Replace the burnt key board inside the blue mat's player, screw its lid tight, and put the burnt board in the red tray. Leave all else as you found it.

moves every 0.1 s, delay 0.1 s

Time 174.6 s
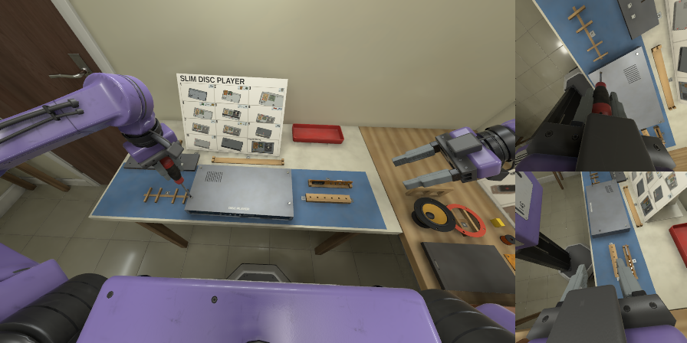C555 R585585309430571505507500600055e634578230 L443598320500600500575500566030e375555272 E502555

L503500500500584500500
L503500499500585500500e501509506
L503500498500585500500
L503500498500585500500
L502500497501586500500e500511504
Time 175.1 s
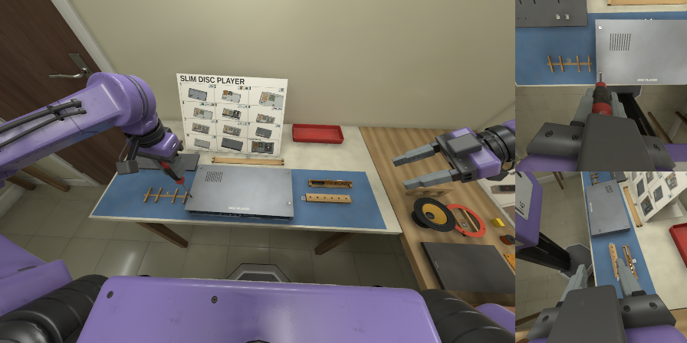C555 R585585309430571505507500600055e634578230 L445598320500600500593499464030e375558275 E502555

L501500497501586500500
L500500496501586500500
L499500497500586501500e499511503
L499500497500586501500
L499500497500586501500
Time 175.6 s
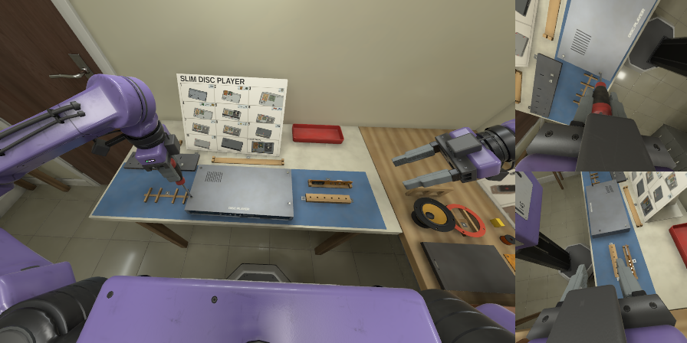C555 R585585309430571505507500600055e634578230 L445598319500600500508500400030e375562276 E502555

L498500498500585500500
L497499498500585500500e499512501
L497499499500585500500
L497500499501586500500
L497500500500586500500e499514502
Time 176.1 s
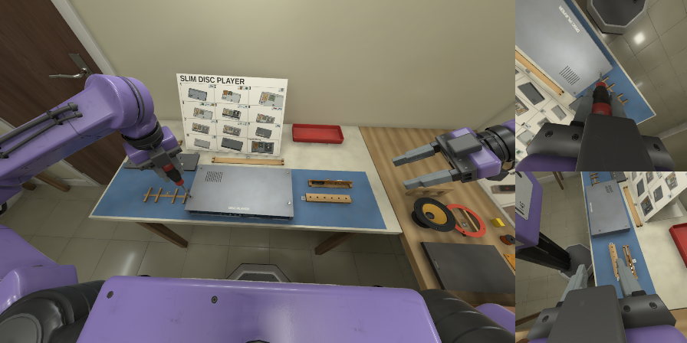C555 R585585309430571505507500600055e634578230 L444598318500600500414500449030e375566276 E502555

L497500500500586500500
L497500501500586500500
L497501502500582500500
L498503502500561500500
L499506501500532500500
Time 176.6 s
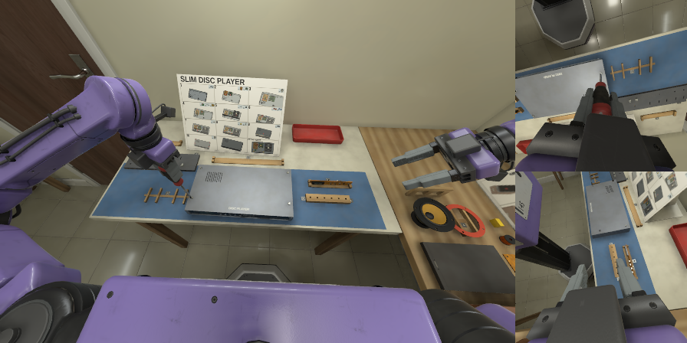C555 R585585309430571505507500600055e634578229 L443599319500600500416500555030e375571277 E502555

L500506500500491500500e499504499
L501506499500456500500e500498497
L502506499500432499500e499496497
L502506499499420499500
L502506499500415499500
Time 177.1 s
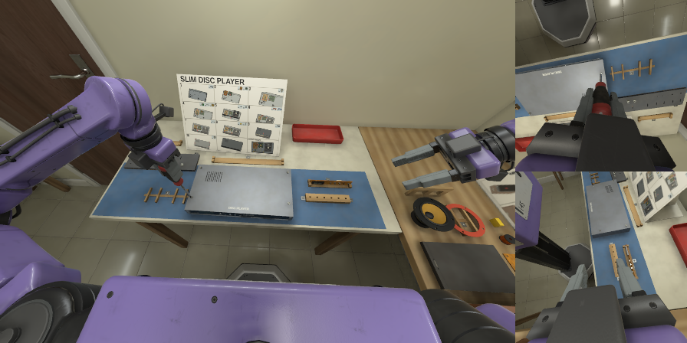C555 R585585309430571505507500600055e634578230 L443598319500600501405500532030e375571278 E502555

L503506500499413500500
L503506500499413500500
L503506501499413500500e501490500
L502506502499413500500e501491500
L502506502499413499500e501493500
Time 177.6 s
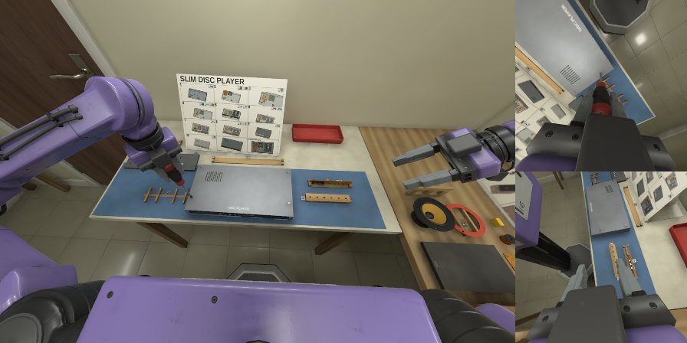C555 R585585309430571505507500600055e634578230 L444598319500600501429501429030e374566276 E502555

L501506503499412499500e501493500
L500506503498412499500
L500506503498412499500
L499506503498413499500
L499506502498413499500e501491498
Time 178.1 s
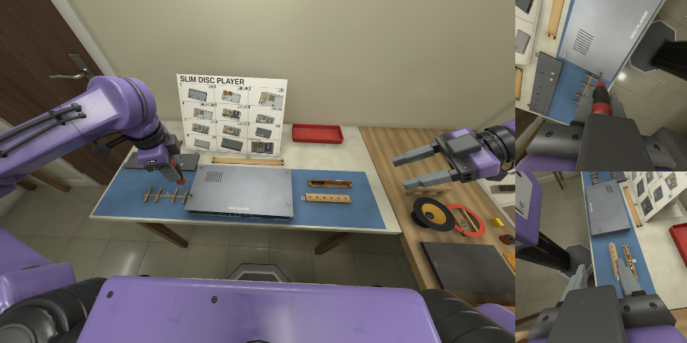C555 R585585309430571505507500600055e634578230 L445598320500600502533501406030e375563276 E502555

L498506502498413499500e501492498
L498506502498413499500e499494497
L497506501498413499500e499494496
L497506500499413498500e500494495
L497506500499412498500e499494494
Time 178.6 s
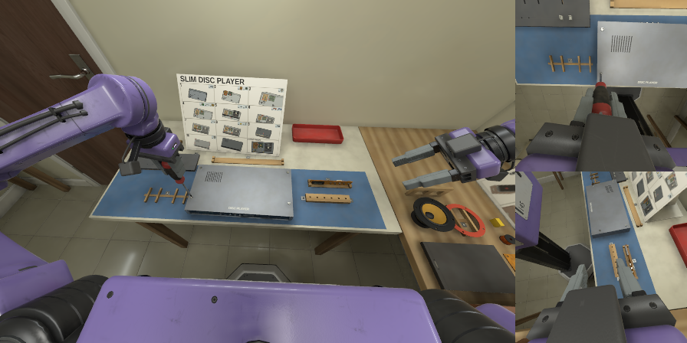C555 R585585309430571505507500600055e634578230 L444598321499600501599501489030e375559275 E502555

L497506499499412498500e498494493
L497506499499416498500
L497504500499437499500
hold
hold
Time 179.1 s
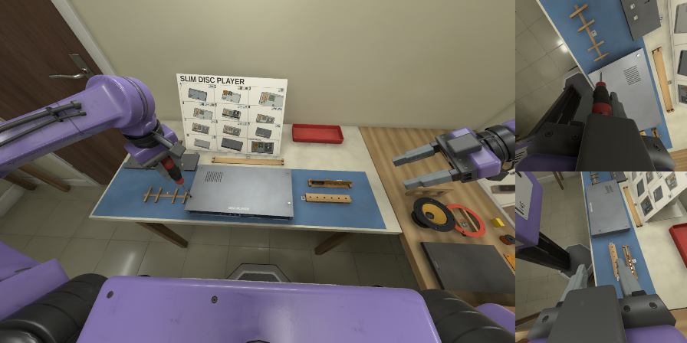C555 R585585309430571505507500600055e634578230 L443599320500600500562500579030e375556273 E502555

L499503500500493500500
hold
hold
hold
L499499500
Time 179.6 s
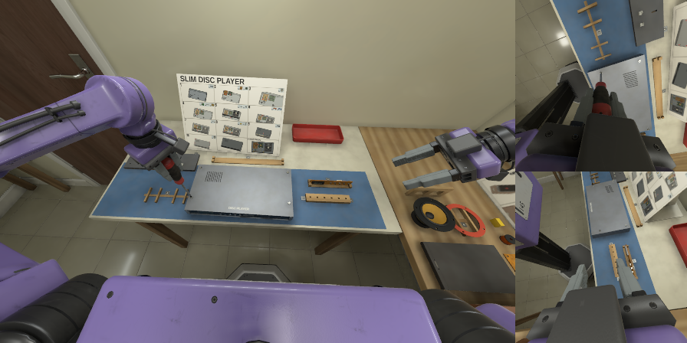C555 R585585309430571505507500600055e634578230 L443599320500600500554500584030e375555273 E502555

L500497499500503500500
L500496500500523500500
L501496500500547500500
L502497500500567500500e501507506
L503499500500577500500
L503500500500580500500
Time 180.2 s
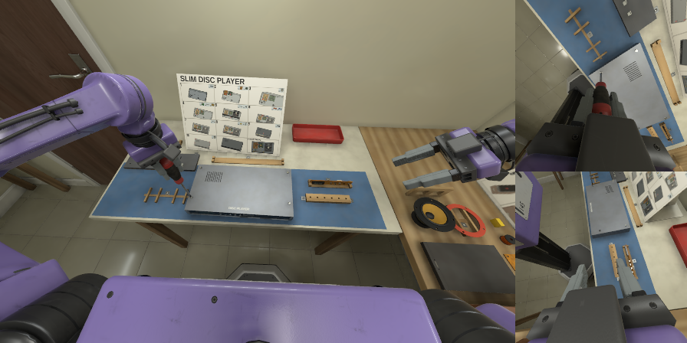C555 R585585309430571505507500600055e634578230 L443598320500600500580500560030e375556273 E502555

L502500500500581500500
L502500499500582500500e501510506
L502500499501582500500
L502500498501583500500
L501500498501582500500
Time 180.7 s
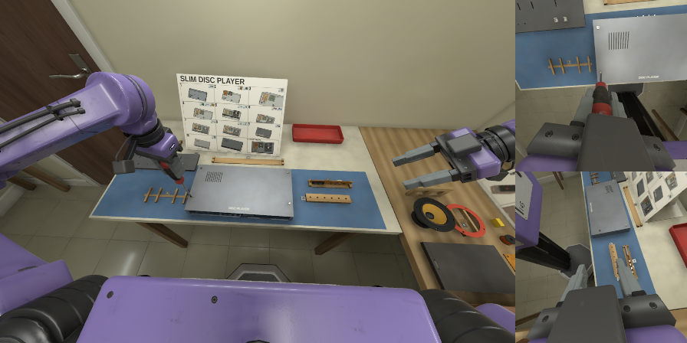C555 R585585309430571505507500600055e634578230 L444598320501600500591499459030e375559275 E502555

L501500497500582501500e500509504
L501500497500582501500
L500500497500583501500
L500500498500583500500e500511503
L499500498500583500500
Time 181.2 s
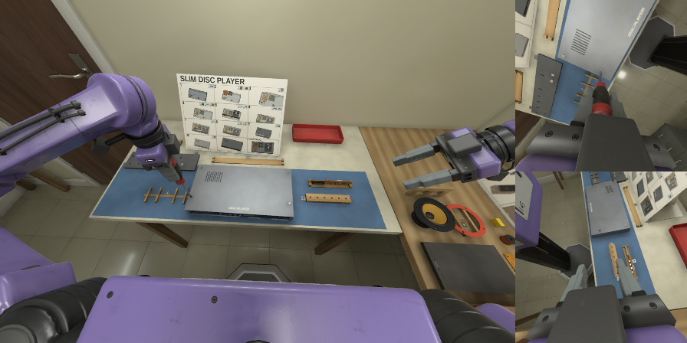C555 R585585309430571505507500600055e634578230 L445598319500600500507500400030e375563276 E502555

L498500498500582500500
L498500498500582500500e499514502
L497499499501582500500
L497500499500582500500
L497500500500582500500
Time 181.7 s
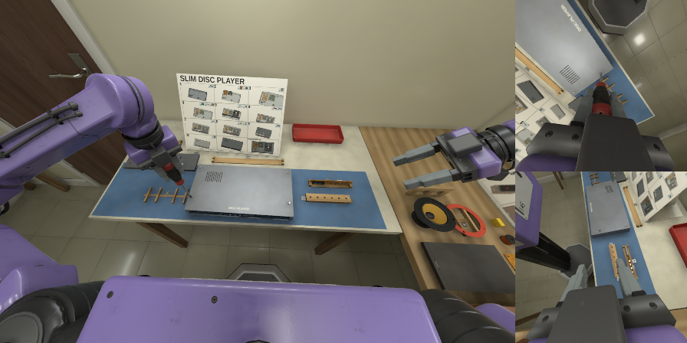C555 R585585309430571505507500600055e634578230 L444598318500600500415500447030e375567277 E502555

L497500500500582500500e500514503
L498500501500579500500
L498503501500559500500e501510501
L499506500500531500500
L500506500500491500500
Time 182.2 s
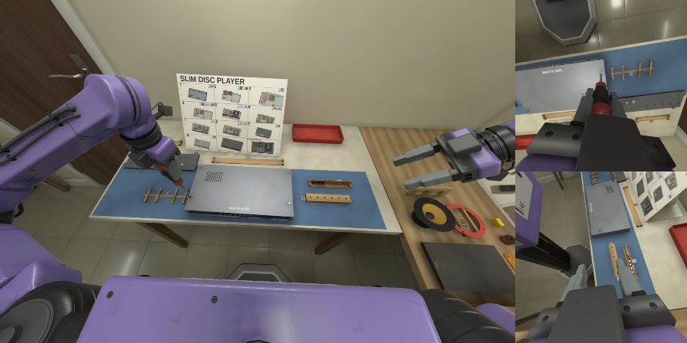C555 R585585309430571505507500600055e634578229 L443598319500600500411500545030e375572278 E502555

L501506499500458500500
L502506500500435500500
L502506500499423500500
L502506501499418500500
L502506501499417500500e499491498
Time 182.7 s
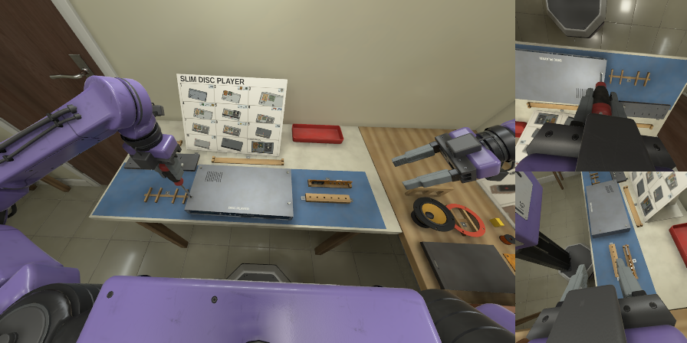C555 R585585309430571505507500600055e634578230 L443598319500600501400500505030e375569277 E502555

L502506501499416500500e500492499
L501506502499416500500e500492499
L501506502499416500500e500492499
L500506502499416499500e500493498
L500506502499416500500
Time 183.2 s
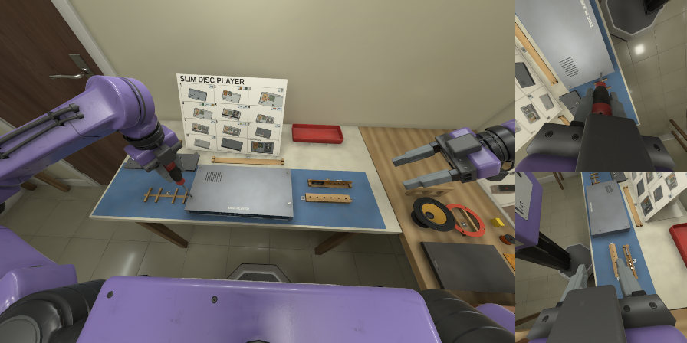C555 R585585309430571505507500600055e634578230 L444598319500600501448501415030e375565276 E502555

L500506502498416499500
L499506503498416499500
L499506503498416499500
L498505502498416499500e500492497
L498505501498416499500e500494497
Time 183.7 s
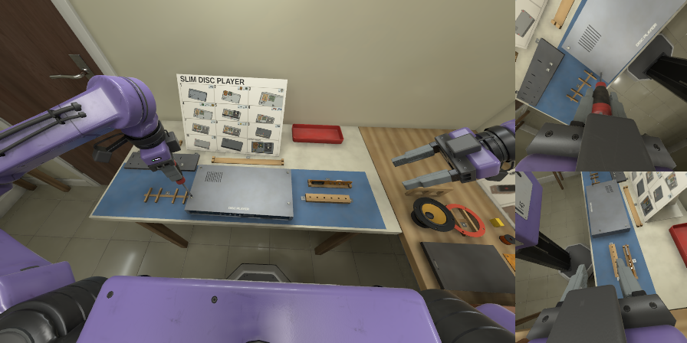C555 R585585309430571505507500600055e634578230 L444598320500600502551501414030e375561275 E502555

L497505501498416499500e500495497
L497505500498416499500e499495496
L497505500499416499500
L498505499499416499500
L498505498499416499500
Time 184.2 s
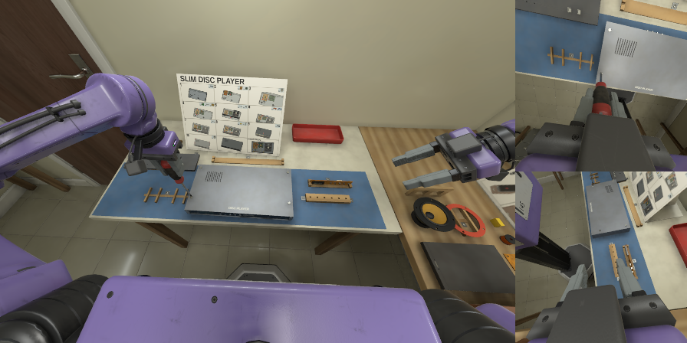C555 R585585309430571505507500600055e634578230 L444598321500600501600500504030e375558274 E502555

L498505498499420499500e499493494
L498505499499440498500e498499495
L499505499499463498500e498502497
Le499502498
hold
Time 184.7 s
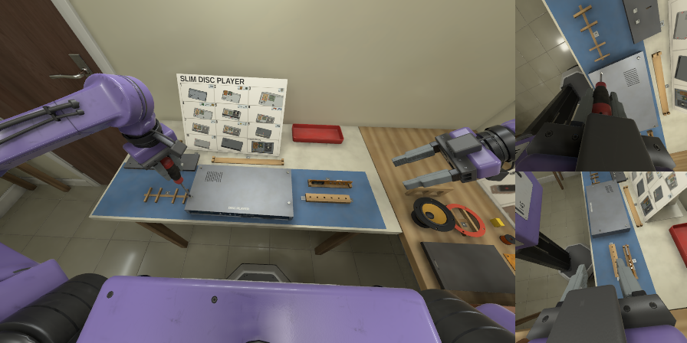C555 R585585309430571505507500600055e634578230 L443598320499600501559500581030e375555273 E502555

hold
hold
L500502500
L500497500
L499488500
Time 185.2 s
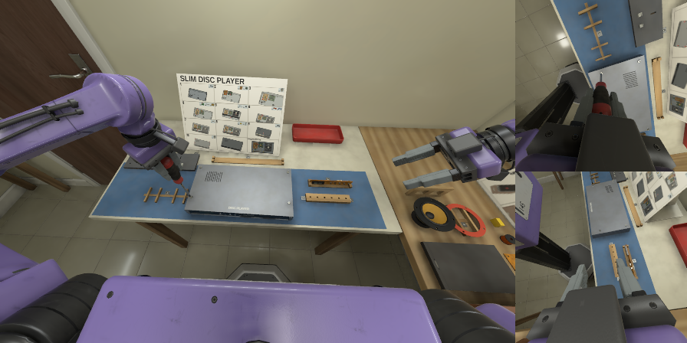C555 R585585309430571505507500600055e634578230 L443598320499600501554500584030e375555272 E502555

L498480501
L497480501
L497488501
L498497501
L499502501
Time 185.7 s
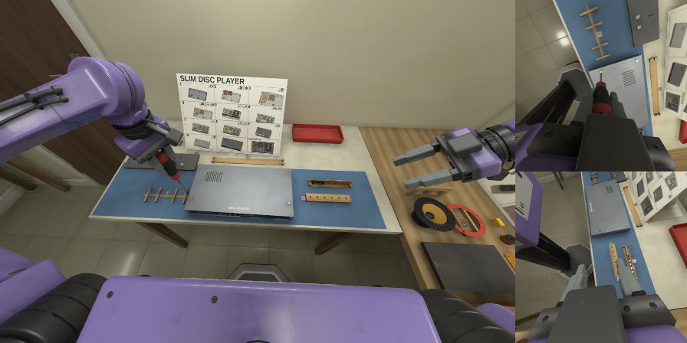C555 R585585309430571505507500600055e634578230 L442593320501600500554499584030e375553272 E502555

L499503501
hold
hold
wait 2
L503505499
L505510499500501500500
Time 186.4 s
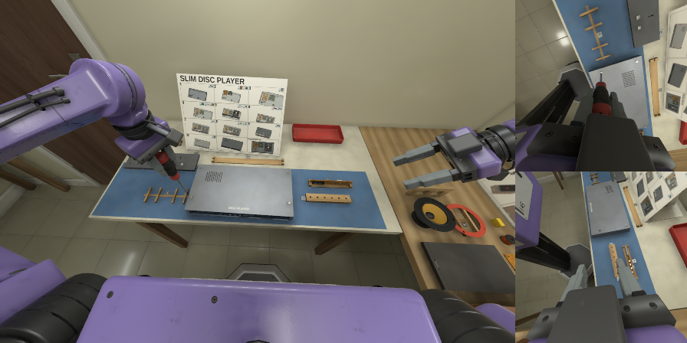C555 R585585309430571505507500600055e634578230 L442593321501600500554500584030e375553271 E502555

L505513499
L503513499
L501512499500500500500
L500510499500504500500
L500507500500524500500
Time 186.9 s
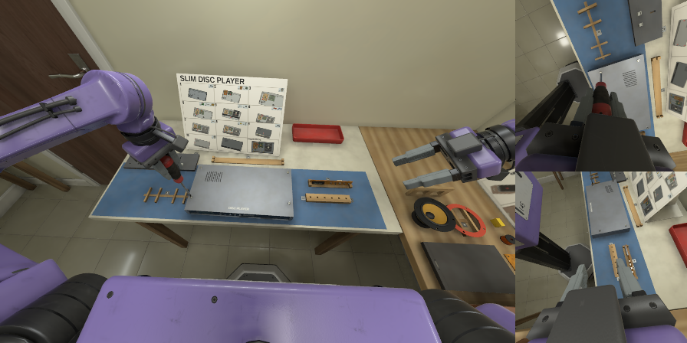C555 R585585309430571505507500600055e634578230 L443598320500600500554500584030e375554272 E502555

L501504501500549500500e500509505
L502503501500570500500e500510506
L502503501500580500500
L502503501500584500500
L502503500500586500500e500510505
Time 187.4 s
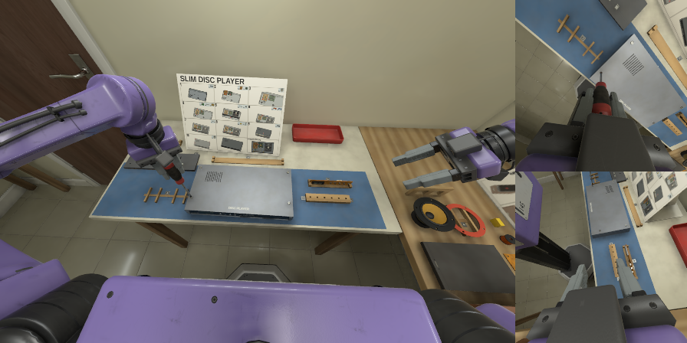C555 R585585309430571505507500600055e634578230 L444599320500600500592500540030e375556274 E502555

L502503500500586500500
L502503500500587500500
L501503499500587500500e499512503
L501503499500587499500
L500503498500586499500
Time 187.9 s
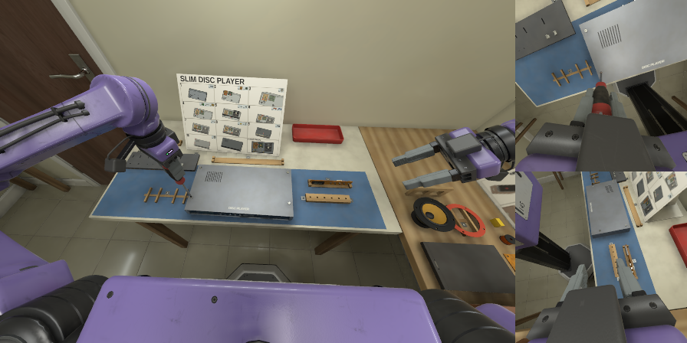C555 R585585309430571505507500600055e634578230 L444599320500600500583500444030e375559276 E502555

L500503498500586499500e499514502
L500503498500586499500
L500503498500587500500
L499503498500587500500
L499503498500587500500e499512501
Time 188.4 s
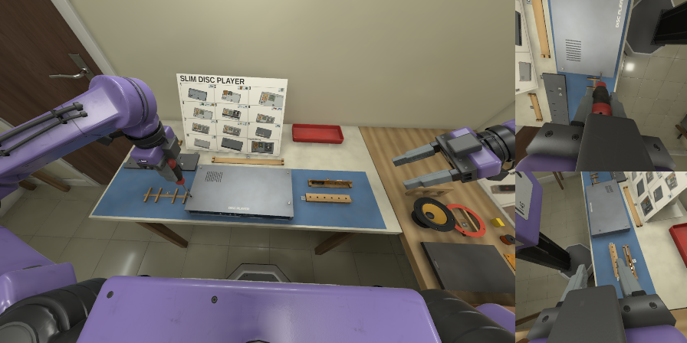C555 R585585309430571505507500600055e634578230 L444599320500600500475500403030e375564276 E502555

L498503499500587499500
L498503500500586499500
L498503500500586499500e500516502
L498503500500586500500
L498503501500587500500
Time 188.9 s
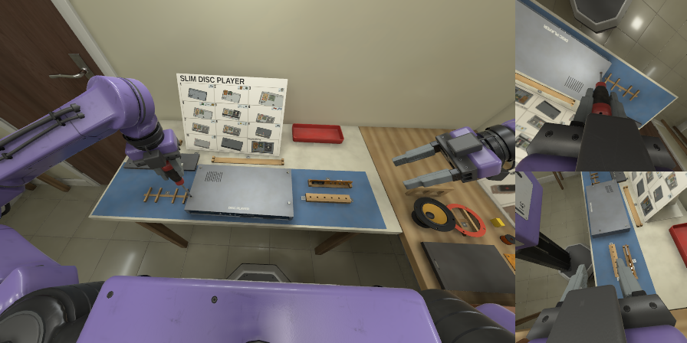C555 R585585309430571505507500600055e634578230 L444599319500600500405500470030e375567277 E502555

L498503501500583500500
L499503501500562500500
L499503501500537500500
hold
hold
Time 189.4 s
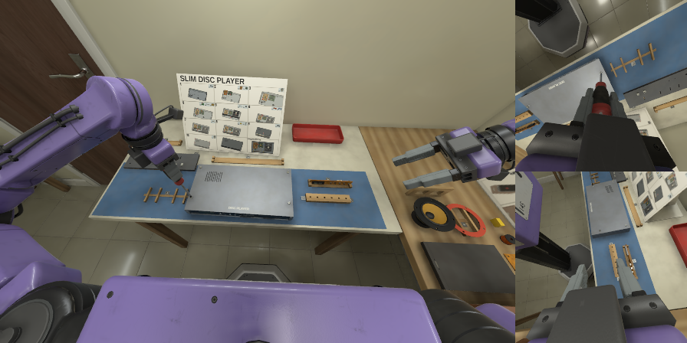C555 R585585309430571505507500600055e634578230 L443599319500600501426499568030e375571278 E502555

hold
hold
L500503500500476500500e500500500
L501503500500451500500
L502503499500429499500
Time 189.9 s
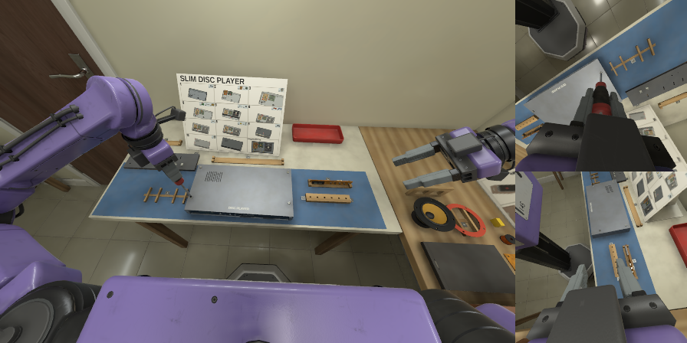C555 R585585309430571505507500600055e634578230 L443599319500600501428500569030e375571278 E502555

L502503500500419499500
L502503500500415499500e499491497
L502503501499414499500
L502503501499413499500
L502503501499413499500
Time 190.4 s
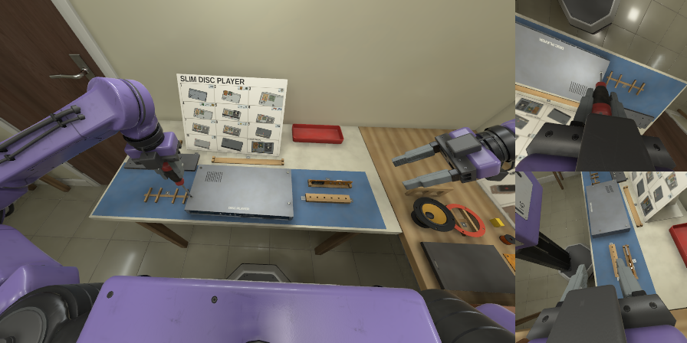C555 R585585309430571505507500600055e634578230 L444599319500600501403500478030e375568277 E502555

L502503501500413499500e501489498
L502503502500414499500
L502503502500414499500
L501503503500414499500e500492498
L501503503500413499500
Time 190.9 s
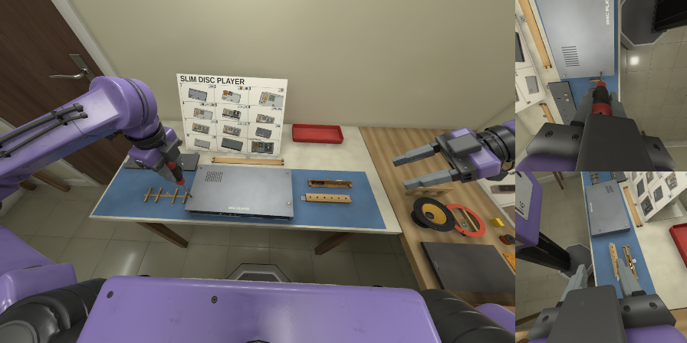C555 R585585309430571505507500600055e634578230 L444599320499600501467500406030e375563277 E502555

L500503503500413499500
L499503503500413499500e499493496
L499503503501414499500
L498503502501414499500
L498503502501413499500e499493494
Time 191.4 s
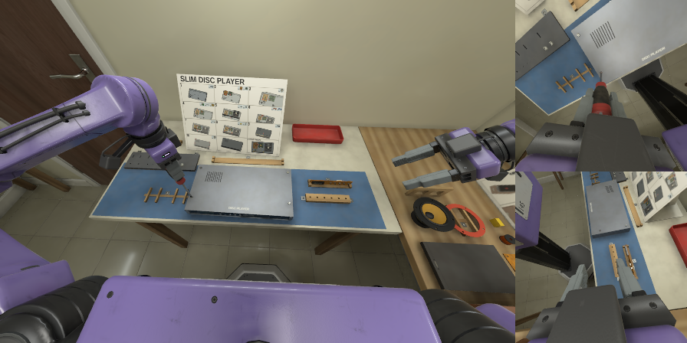C555 R585585309430571505507500600055e634578230 L444599320499600500578500438030e375560276 E502555

L497503501501413499500
L497503501501413499500
L497503501501413499500e499495494
L498503500500417500500
L498503500500438500500
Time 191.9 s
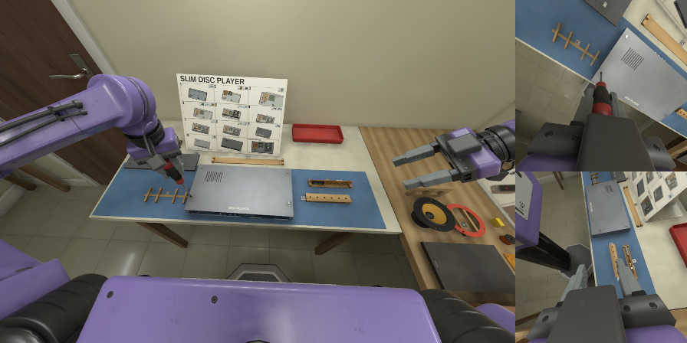C555 R585585309430571505507500600055e634578230 L443599321500600500590500544030e375556274 E502555

L499503500500463500500
hold
hold
hold
hold
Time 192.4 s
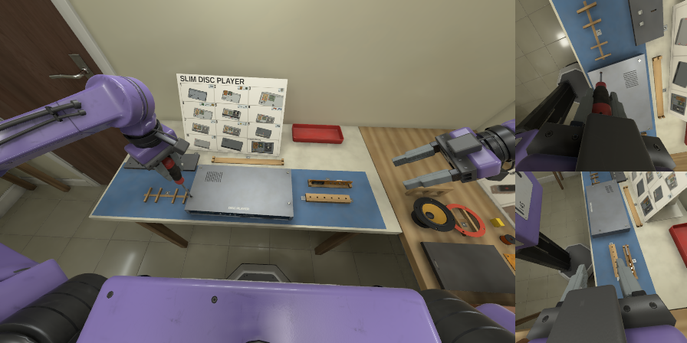C555 R585585309430571505507500600055e634578230 L443599320500600500555500584030e375555273 E502555

L499499500
L500497500500503500500
L500496501500523500500
L501496501500547500500
L502497501500567500500e500507505
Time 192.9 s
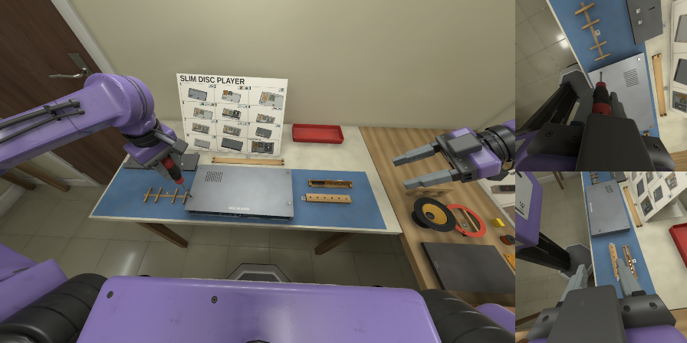C555 R585585309430571505507500600055e635578229 L443598320500600500563500578030e375554272 E502555

L502499500500577500500
L502499500500580500500
L502500500500581500500e500511506
L502500499500582500500
L502500499500582500500
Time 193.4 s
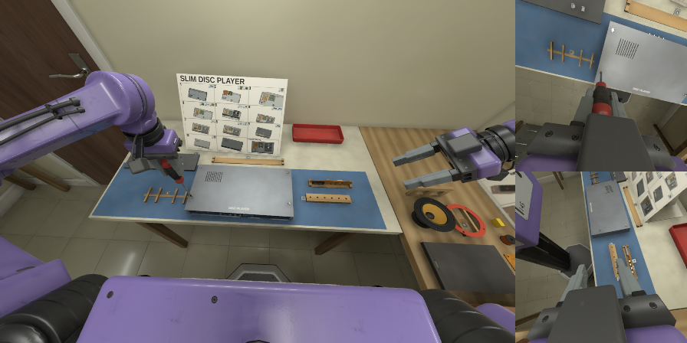C555 R585585309430571505507500600055e634578230 L444598320500600500600500490030e375557274 E502555

L502500499500582500500
L501500499501582500500e500511504
L501500498501583500500
L500500498500583500500
L500500498500582501500
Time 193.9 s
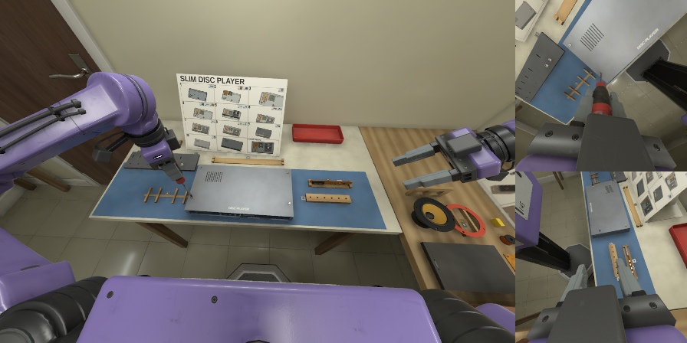C555 R585585309430571505507500600055e634578229 L445598320500600500548500412030e375561276 E502555

L500500498500582501500e499511503
L499500498500582500500
L499500497500583500500
L498500498500583500500
L498500498501582500500e500513502
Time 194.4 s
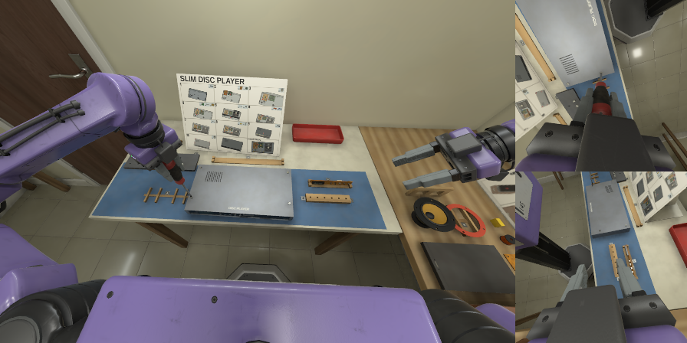C555 R585585309430571505507500600055e634578229 L444598319500600500445500416030e375565277 E502555

L498500499500582500500
L498500500500582500500
L498500500500582500500
L498500501500579500500e501513504
L498503501500559500500
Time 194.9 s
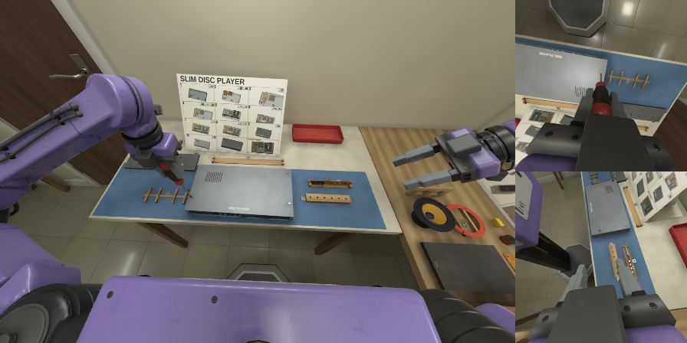C555 R585585309430571505507500600055e634578229 L444598319500600500402500519030e375569278 E502555

L499506500500531500500
L500506500500491500500
L501504499500458500500
L502503499500435500500e498493497
L502503500500423499500
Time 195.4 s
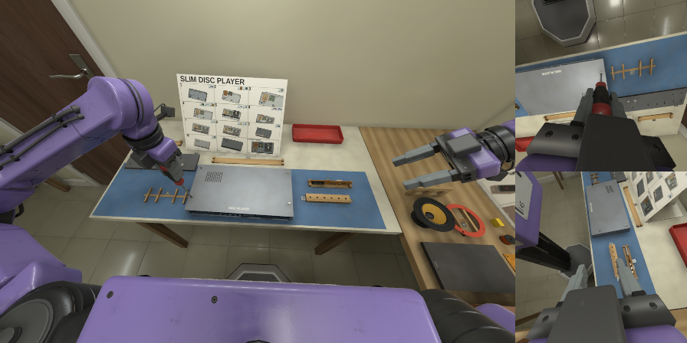C555 R585585309430571505507500600055e634578230 L443599319500600500409500541030e375571278 E502555

L502503500500418499500
L502503501500417499500
L502503501500416499500e499490497
L502503502499416499500
L502503502499416499500
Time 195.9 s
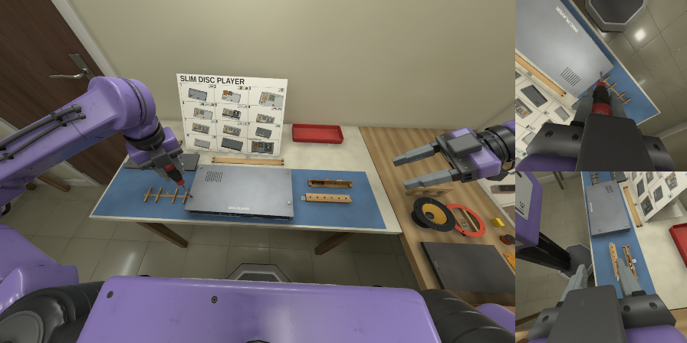C555 R585585309430571505507500600055e634578230 L444599319500600501424500436030e375567277 E502555

L501503502500416499500
L501503502500416499500e501491498
L500502502500416499500
L500502503500416499500
L499502503500417499500e500492497
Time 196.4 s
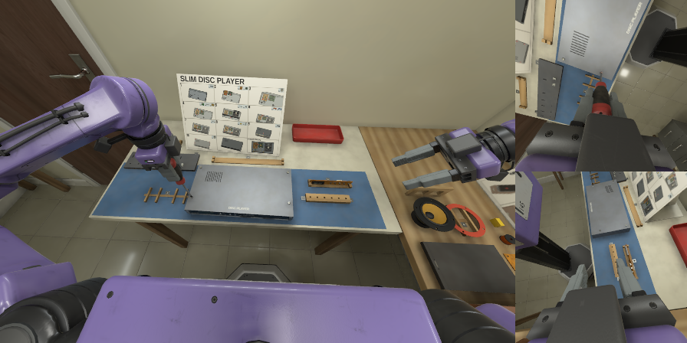C555 R585585309430571505507500600055e634578230 L444599320499600500521501402030e375563277 E502555

L499502503500416499500
L499502502500416499500
L498502502500416499500e499493495
L498502501500416499500
L498502501500416499500
